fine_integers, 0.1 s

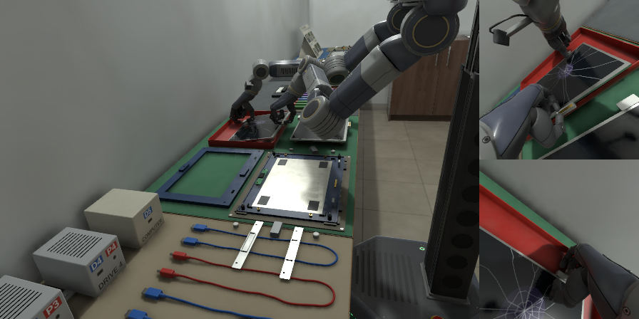R 670 -167 4, -14 3 -99, 99 0 -14, 14, tips 17 26 106, 17 67 107, 7 43 74, -10 41 66, -21 40 59. L 480 -74 32, -4 3 -100, -100 0 4, 0, tips 17 -38 107, 19 -58 108, 7 -45 63, -10 -43 56, -22 -41 51. Base. Camera 215 1047 444, 34 -84 -42, -94 -33 -10
67037,-16657,385,-21393,-21306,1209,1440,1723,2602,10621,1721,6741,10738,658,4344,7415,-979,4108,6551,-2141,3953,5860,47954,-7355,3239,22107,-22188,-708,0,1748,-3811,10657,1863,-5833,10830,656,-4502,6267,-1001,-4258,5604,-2169,-4146,5133,0,0,0

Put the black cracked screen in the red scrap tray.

67071,-16643,1970,-21404,-21309,1187,1236,1717,2787,10619,1700,6611,10735,659,4352,7383,-981,4012,6589,-2084,3961,5894,48262,-7507,3374,22053,-22144,-824,0,2173,-6613,8058,2658,-2645,7907,658,-4504,6258,-1051,-4217,5652,-2130,-4144,5135,-13,25,0
